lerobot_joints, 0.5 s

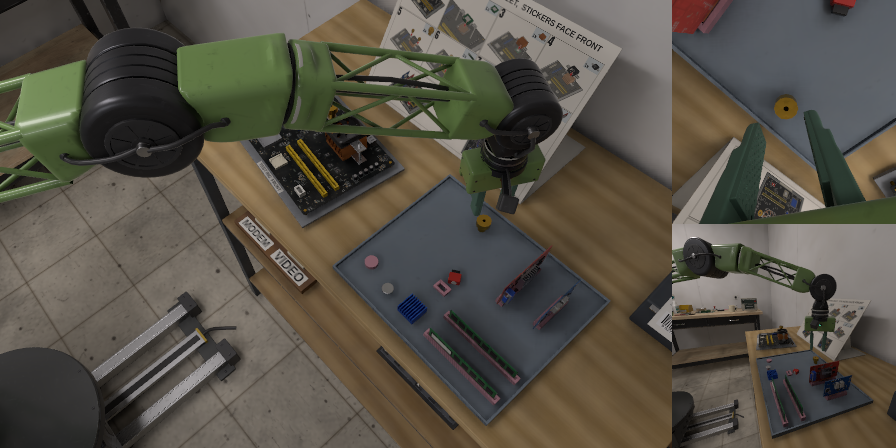R joints 7 79 31 0 70 -90, 1185 -147 70, 0 0 -100, -99 13 0, 36. Torso joints 806. Base. Camera 841 -574 850, 10 53 -84, 95 -30 -8
{"j1.pos": 7.4, "j2.pos": 78.7, "j3.pos": 31.5, "j4.pos": -0.2, "j5.pos": 69.8, "j6.pos": -90.1, "grip.pos": 35, "t1.pos": 806.3, "forward.pos": 0.0, "left.pos": 0.0, "turn_left.pos": 0.0}

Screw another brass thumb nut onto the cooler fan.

{"j1.pos": 7.4, "j2.pos": 79.9, "j3.pos": 32.1, "j4.pos": -0.2, "j5.pos": 68.0, "j6.pos": -89.9, "grip.pos": 35, "t1.pos": 806.2, "forward.pos": 0.0, "left.pos": 0.0, "turn_left.pos": 0.0}
